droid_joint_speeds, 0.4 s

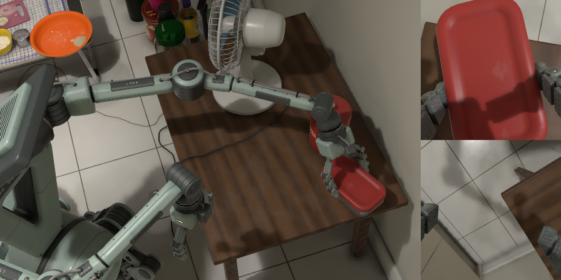R joints 100 3 -81 73 -83 102 -108, 547 95 192, 0 0 -100, 0 100 0, 116. L joints 90 40 -99 30 113 -62 144, 793 466 57, 43 -16 -89, -37 -93 -1, 97. Torso joints 47. Camera 1046 -505 1652, -33 48 -81, 88 47 -8

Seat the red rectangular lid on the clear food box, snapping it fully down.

[0.00, 0.00, 0.00, 0.00, 0.00, 0.00, 0.00, 0.00, 0.00, -0.01, 0.00, -0.02, 0.01, -0.01, -0.01, 0.05, 0.000]
